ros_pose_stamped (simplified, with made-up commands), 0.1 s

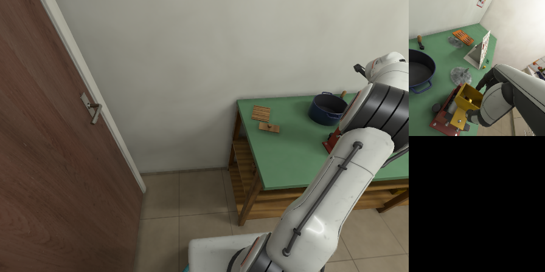R 542 -601 202, -1 -1 -100, 0 -100 1, 41, tips 22 23 177, 22 110 178, 9 62 105, -14 57 94, -31 56 84. Base. Head -5 48. Camera 20 147 767, 67 -6 -74, -9 -100 0
pose: {position: {x: 0.5425, y: -0.6007, z: 0.2025}, orientation: {x: 1.000, y: 0.000, z: -0.006, w: 0.005}}
gripper: {position: 0.0415}
thumb: {thumb_x: 0.0216, thumb_y: 0.0232, thumb_z: 0.1768}
index: {index_x: 0.0215, index_y: 0.1099, index_z: 0.1782}
middle: {middle_x: 0.0092, middle_y: 0.0620, middle_z: 0.1049}
ring: {ring_x: -0.0139, ring_y: 0.0572, ring_z: 0.0939}
little: {little_x: -0.0305, little_y: 0.0559, little_z: 0.0837}
base: {forward: 0.0000, left: 0.0000, turn_left: 0.000}
head: {pan: -0.087, tilt: 0.838}

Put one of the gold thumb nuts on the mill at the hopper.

pose: {position: {x: 0.5427, y: -0.6009, z: 0.2188}, orientation: {x: 1.000, y: 0.000, z: -0.006, w: 0.005}}
gripper: {position: 0.0411}
thumb: {thumb_x: 0.0215, thumb_y: 0.0231, thumb_z: 0.1768}
index: {index_x: 0.0215, index_y: 0.1102, index_z: 0.1782}
middle: {middle_x: 0.0092, middle_y: 0.0620, middle_z: 0.1050}
ring: {ring_x: -0.0141, ring_y: 0.0577, ring_z: 0.0931}
little: {little_x: -0.0302, little_y: 0.0560, little_z: 0.0838}
base: {forward: 0.0000, left: 0.0001, turn_left: 0.000}
